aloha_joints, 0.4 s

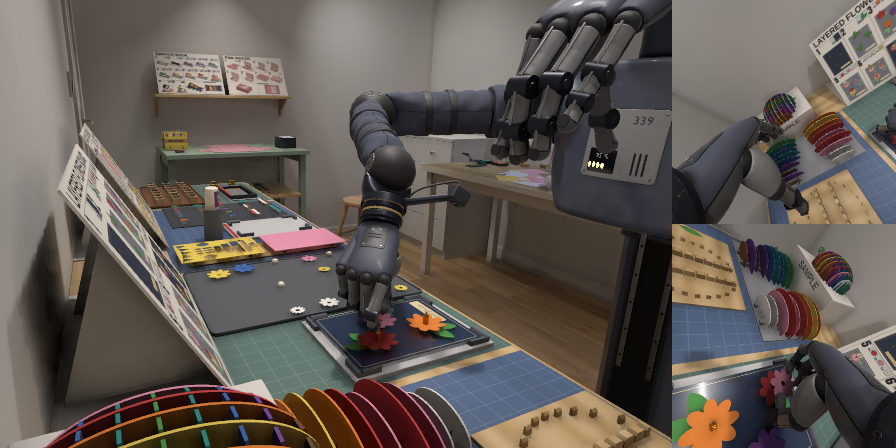R joints 88 31 -102 97 67 -45 34, 568 -28 48, 0 0 -100, 73 68 -1, 19, tips 17 23 106, 17 69 108, 7 44 67, -10 41 59, -21 40 54. L joints 77 33 -35 103 51 -115 40, 563 206 315, 0 0 -100, -100 0 0, 96, tips 15 12 123, 21 -106 124, 4 -106 125, -13 -107 122, -28 -104 102. Torso joints 644. Base. Camera 896 445 345, -46 -85 -26, -88 48 2
[1.343, 0.571, -0.603, 1.794, 0.897, -2.015, 0.704, 1.00, 0.015, 0.012, 0.123, 0.021, -0.106, 0.124, 0.004, -0.106, 0.125, -0.013, -0.107, 0.122, -0.028, -0.104, 0.102, 1.543, 0.543, -1.779, 1.695, 1.170, -0.784, 0.591, 0.20, 0.017, 0.023, 0.106, 0.017, 0.069, 0.108, 0.007, 0.044, 0.067, -0.010, 0.041, 0.059, -0.021, 0.040, 0.054, 0.644, 0.000, 0.000, 0.000]

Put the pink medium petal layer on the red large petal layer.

[1.342, 0.572, -0.603, 1.795, 0.897, -2.014, 0.704, 1.00, 0.015, 0.012, 0.123, 0.021, -0.106, 0.124, 0.004, -0.106, 0.125, -0.013, -0.107, 0.122, -0.028, -0.104, 0.102, 1.535, 0.546, -1.778, 1.692, 1.166, -0.772, 0.586, 0.16, 0.016, 0.024, 0.105, 0.017, 0.066, 0.106, 0.007, 0.044, 0.067, -0.010, 0.042, 0.059, -0.021, 0.040, 0.054, 0.644, 0.000, 0.000, 0.000]
